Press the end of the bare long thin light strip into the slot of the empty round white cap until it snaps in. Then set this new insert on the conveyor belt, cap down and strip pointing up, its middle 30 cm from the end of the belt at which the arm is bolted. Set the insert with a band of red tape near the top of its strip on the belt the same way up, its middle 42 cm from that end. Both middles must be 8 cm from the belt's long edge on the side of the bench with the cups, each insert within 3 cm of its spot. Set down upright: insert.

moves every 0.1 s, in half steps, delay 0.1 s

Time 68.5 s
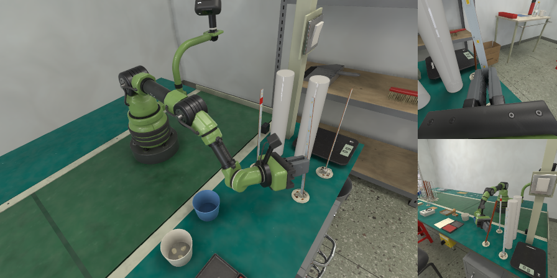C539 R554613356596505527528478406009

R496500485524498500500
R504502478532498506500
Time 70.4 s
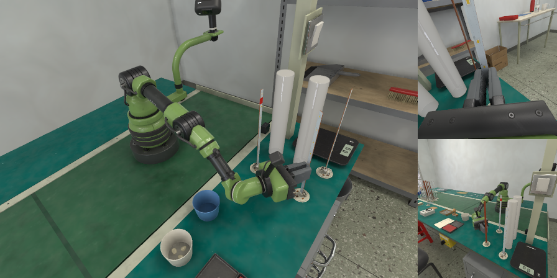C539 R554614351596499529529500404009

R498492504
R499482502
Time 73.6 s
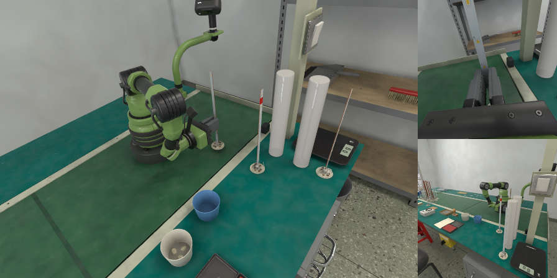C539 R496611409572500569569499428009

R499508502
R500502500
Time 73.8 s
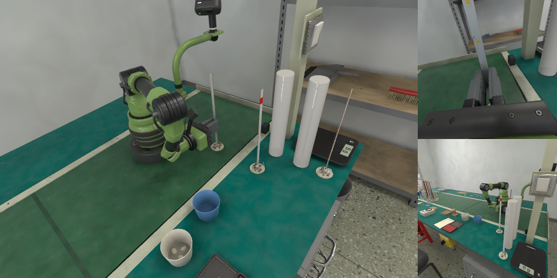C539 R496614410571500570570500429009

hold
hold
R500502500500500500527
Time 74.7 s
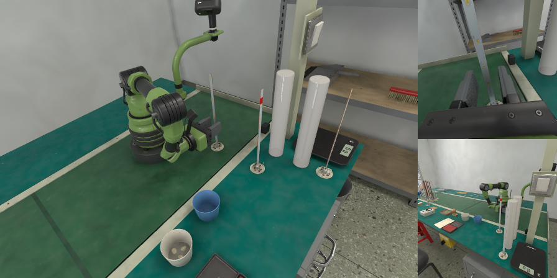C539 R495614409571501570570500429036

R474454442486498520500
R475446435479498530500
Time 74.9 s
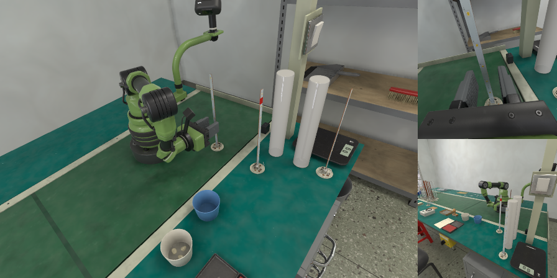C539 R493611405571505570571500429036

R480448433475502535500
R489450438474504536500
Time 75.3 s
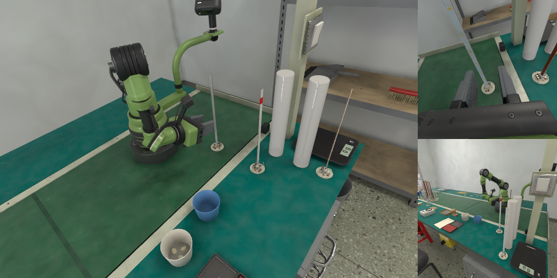C539 R490603395568527568570504429036

R525448446478506534500
R538444452477506529500
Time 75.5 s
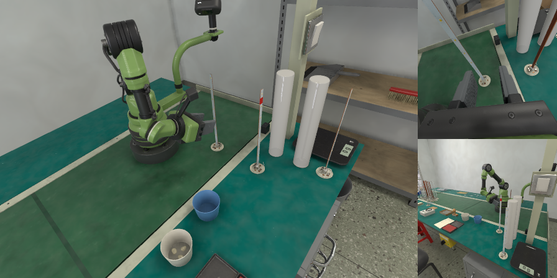C539 R491597388565542563568507427039

R549440457479504526500
R556438465480506524503
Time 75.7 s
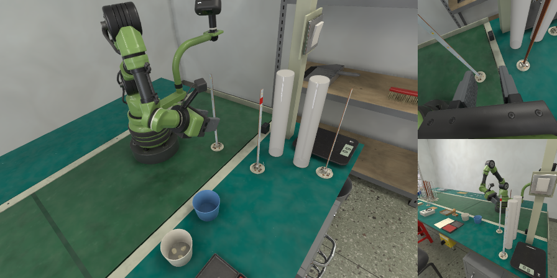C539 R495592384561552559566507425039

R557438472480506524500
R558442476480508524500
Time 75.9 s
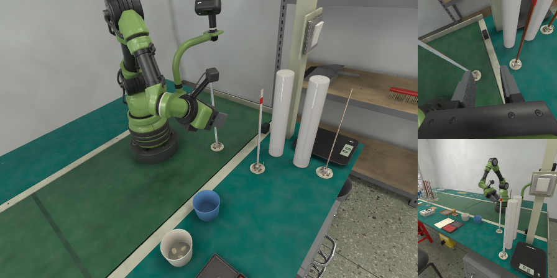C539 R500587381558561555565508424042

R557446478478510523500
R559450479478512523503
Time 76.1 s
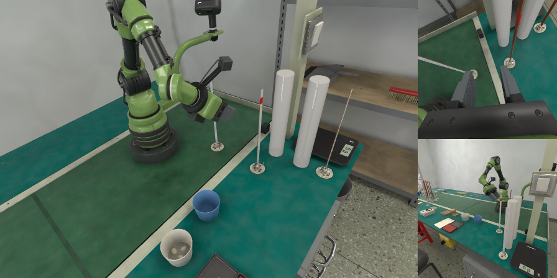C539 R505582379554568550562507422042

R559452481476512524500
R561454487476512524500
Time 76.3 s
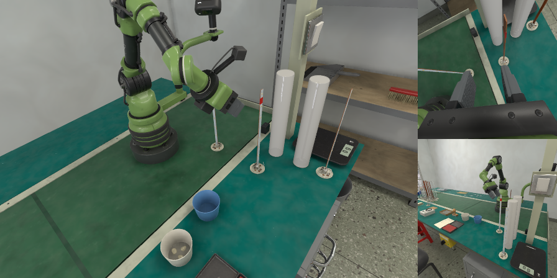C539 R509578378551574544560506420045

R564456495474512523500
R563462503476512522500
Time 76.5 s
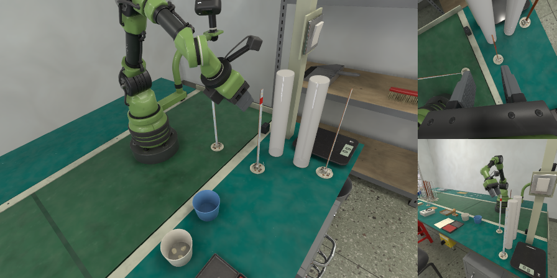C539 R515573376545582535556504417045

R557468511480510519500
R541478512484508515500
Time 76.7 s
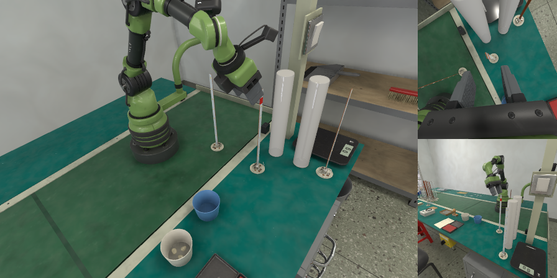C539 R520570376541586529554502416045

R523488508
R509496504
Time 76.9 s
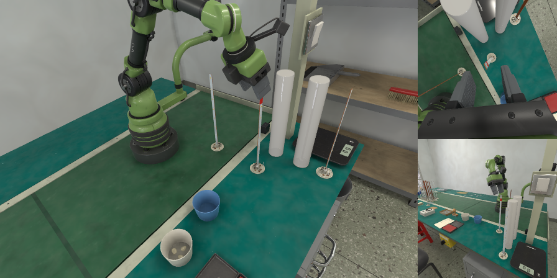C539 R524568377537590523552500415045

hold
hold
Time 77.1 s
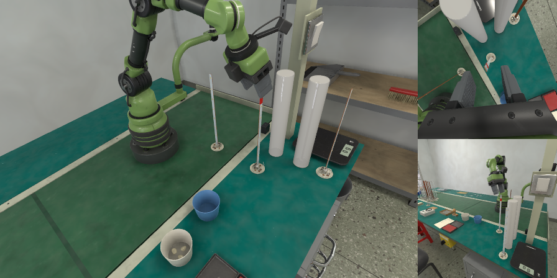C539 R525568378536591521551500414045

hold
R506520505502500501495
R515540509502500501489
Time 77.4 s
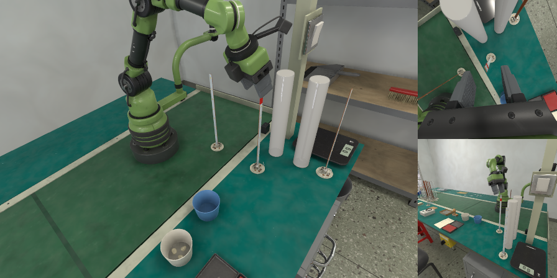C539 R525567378536591521551500414045

R520552514
R520552514500498500496
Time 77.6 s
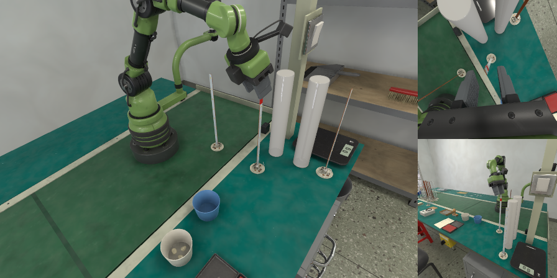C539 R526569378536591521551500414034

R516542512
R512532508
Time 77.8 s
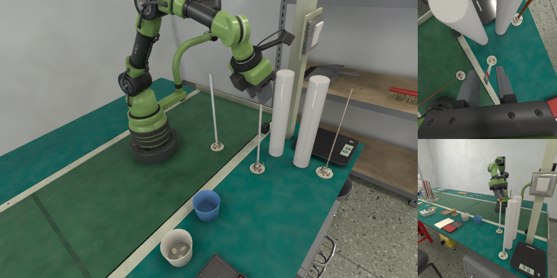C539 R528575380536591522551500414030

R507518503
hold
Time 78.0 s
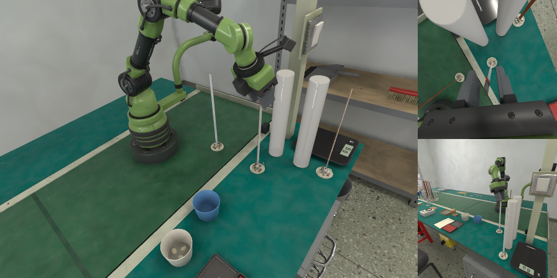C539 R529578381536591522552500414030

hold
hold
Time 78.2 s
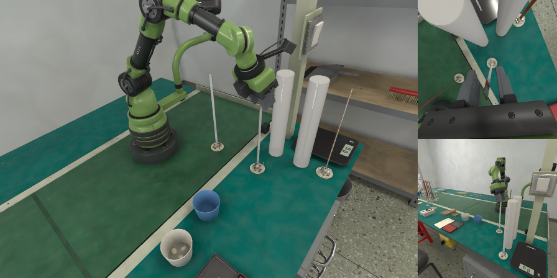C539 R530579381536591522552500414030

R500500500500500500470
hold
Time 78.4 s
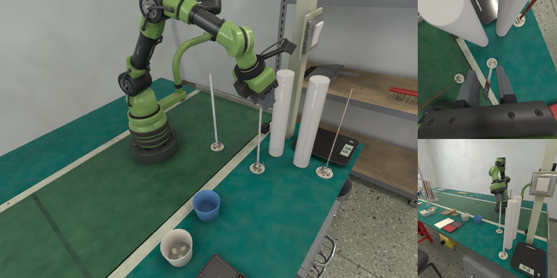C539 R530579381536591522552500414029

hold
hold
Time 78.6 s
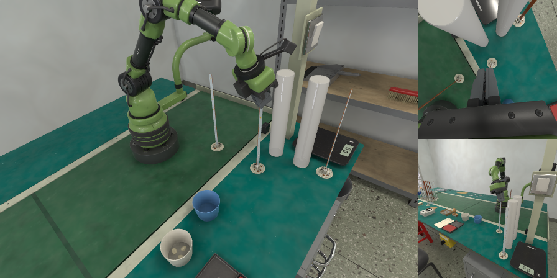C539 R530579381536591522552500414001

R500498500
R500494500
R500488500
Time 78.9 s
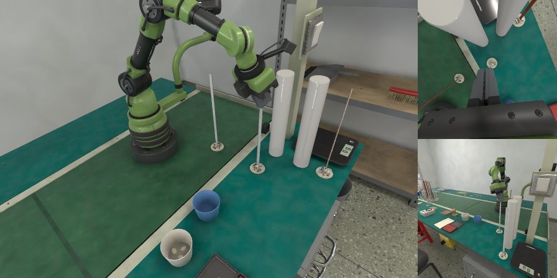C539 R530579381536591522552500414001

R500480500
R500476500
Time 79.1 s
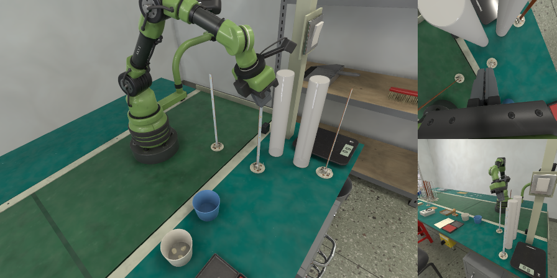C539 R530579381536591522552500414001

R500476500
R500480500
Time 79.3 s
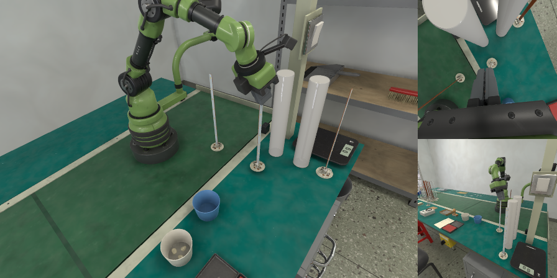C539 R530576381536591522552500414001

hold
hold
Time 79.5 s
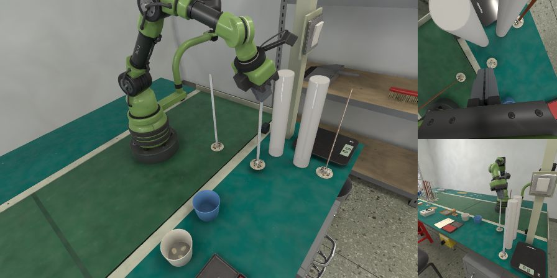C539 R530575381536591522552500414001

hold
hold
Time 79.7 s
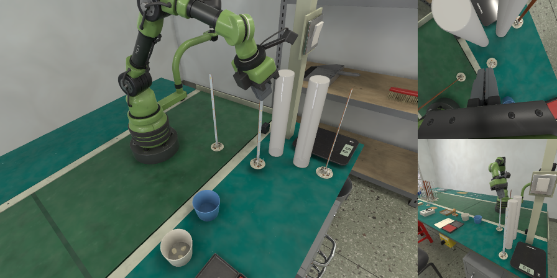C539 R530574381536591522552500414001

R481494502500506500500
R460488505500512500500
R430484507500520500500
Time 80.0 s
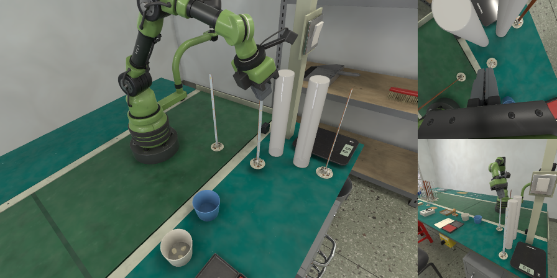C539 R529574381536591522551500414001

R408484508500526500500
R392490509500530500500
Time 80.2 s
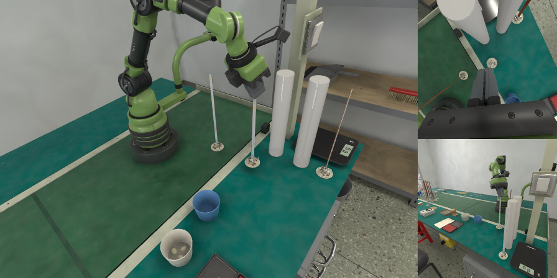C539 R525573382537591520548500412001

R386496513502532501500
R382502516502534501500
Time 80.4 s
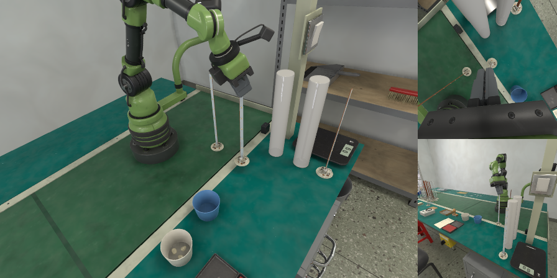C539 R515571382539590516538500408001

R381506517501534503500
R384508516499534502500
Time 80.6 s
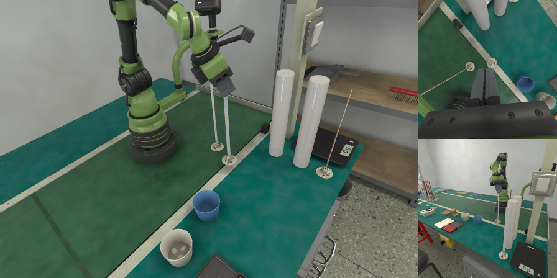C539 R507571383541590514531500405001

R389510514499534502500
R407516514500532500500
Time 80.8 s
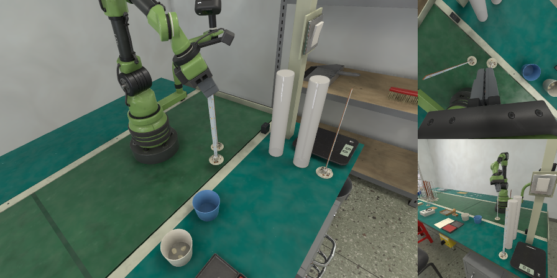C539 R494571385542590508518500402001

R428524513500526500500
R454530509502518501500
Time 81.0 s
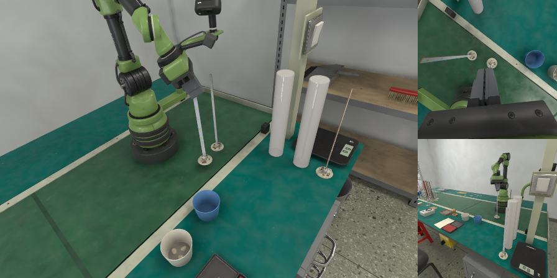C539 R485572386543590504508500400001

R471532504501512503500
R486528502
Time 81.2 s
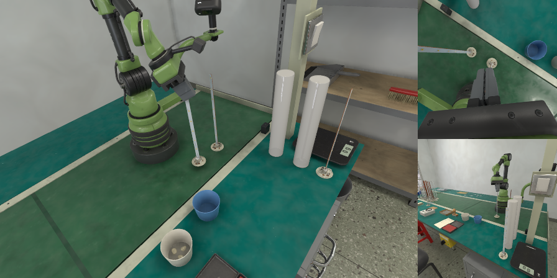C539 R480575387544590501502500400001

R493522501
R496514500
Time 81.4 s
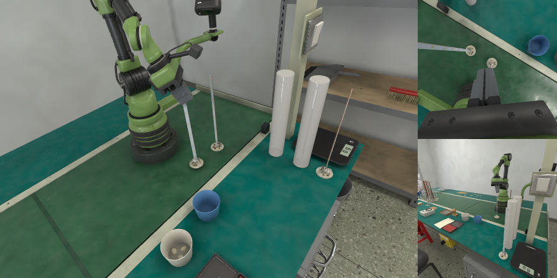C539 R479578387543590500499500400001

hold
hold
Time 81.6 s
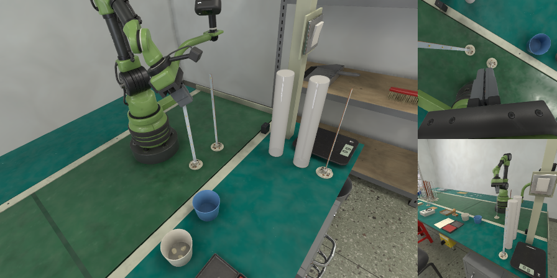C539 R478579387543590500499500400001

hold
R500500500500500500539
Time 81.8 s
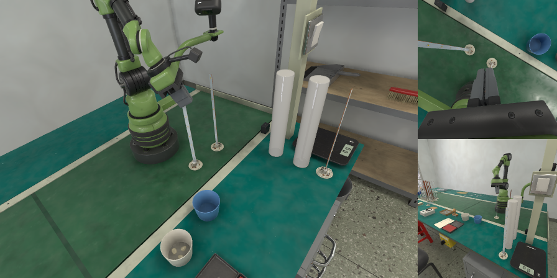C539 R478579387543590500499500400001

hold
hold
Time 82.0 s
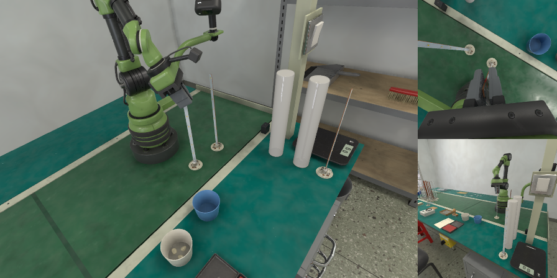C539 R478579387543590500499500400009

hold
R500496500500500500506
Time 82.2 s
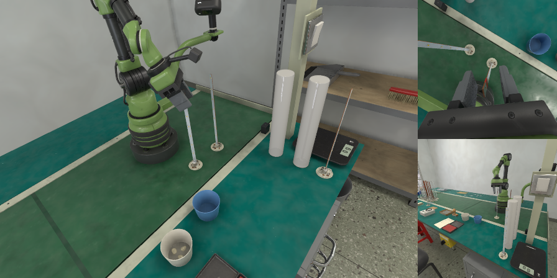C539 R478579387543590500499500400040

R502476501
R502452501500500500509
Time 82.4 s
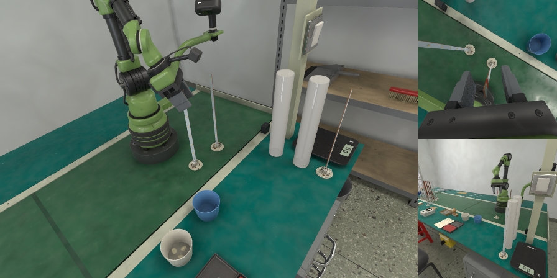C539 R478579387543590500499501400046

R500424500
R500408500500500500505
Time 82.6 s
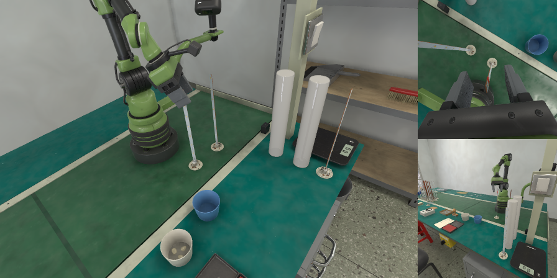C539 R478574387543590500499500400055

R500412500
R500428500
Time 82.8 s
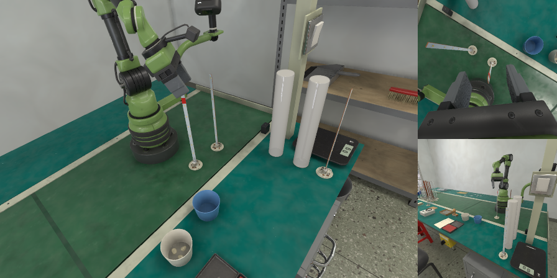C539 R478568387543590500499500400060

R500456500
hold
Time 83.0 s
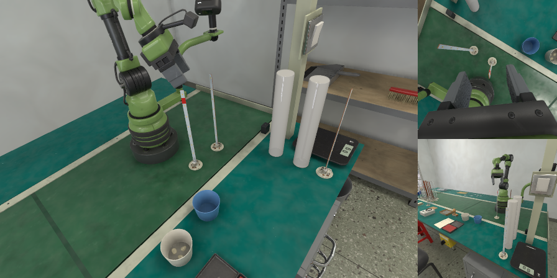C539 R478560387543590500499500400060

hold
hold
